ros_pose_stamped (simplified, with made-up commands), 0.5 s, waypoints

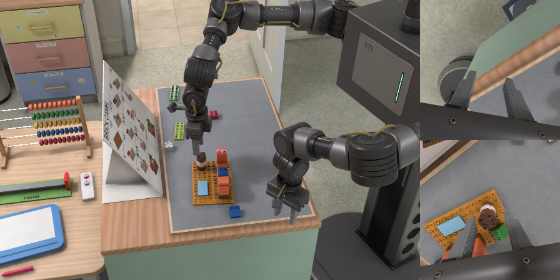R 597 -256 905, 0 0 -100, -63 -77 0, 42. L 498 100 872, 0 0 -100, 37 -93 0, 42. Base. Camera 1137 901 2035, -34 -68 -65, -88 47 -2
right_pose: {position: {x: 0.5972, y: -0.2558, z: 0.9052}, orientation: {x: 0.942, y: -0.336, z: 0.001, w: 0.002}}
right_gripper: {position: 0.0424}
left_pose: {position: {x: 0.4983, y: 0.0998, z: 0.8724}, orientation: {x: 0.982, y: 0.190, z: -0.001, w: 0.001}}
left_gripper: {position: 0.0424}
base: {forward: 0.0000, left: 0.0000, turn_left: 0.000}

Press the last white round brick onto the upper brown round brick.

right_pose: {position: {x: 0.6151, y: -0.3065, z: 0.9017}, orientation: {x: 0.669, y: -0.743, z: -0.001, w: 0.002}}
right_gripper: {position: 0.0484}
left_pose: {position: {x: 0.4988, y: 0.0993, z: 0.8721}, orientation: {x: 0.982, y: 0.190, z: -0.002, w: 0.001}}
base: {forward: 0.0000, left: 0.0000, turn_left: 0.001}
